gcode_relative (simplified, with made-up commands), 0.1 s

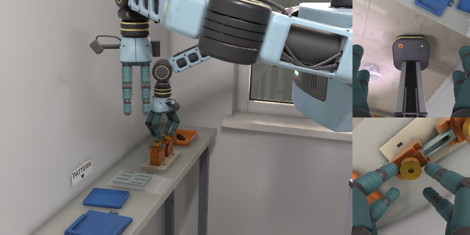R 401 -560 84, -1 0 -100, 86 51 0, 32, tips 18 -24 131, 19 24 131, -19 24 131, -19 -24 131. L 485 1 360, 0 0 -100, 0 -100 0, 112, tips 19 66 131, 19 -66 131, -19 -66 131, -19 66 131. Base. Camera 478 938 618, -8 -95 -30, -100 8 1

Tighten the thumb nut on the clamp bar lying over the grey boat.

T1 G91 G1 X1.4 Y3.7 Z0.0 A0.0 B-0.4 C12.8 S31.7
